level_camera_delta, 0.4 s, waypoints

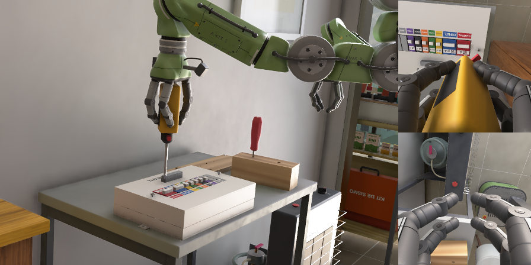R 448 262 1796, 0 100 0, 90 0 -45, 14, tips 19 -15 146, 18 15 147, -18 15 147, -18 -16 147. L -52 227 1188, 0 100 4, -55 4 -83, 19, tips 19 17 145, 18 -18 145, -18 -18 145, -18 18 145. Base. Camera 1313, 2 21 98, 100 -8 0

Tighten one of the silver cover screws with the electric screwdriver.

R500500500500500500499t500500500i500499500m500500500r500500500 L475510473500500501485t498472485i502541474m502541474r502459473 B500500500
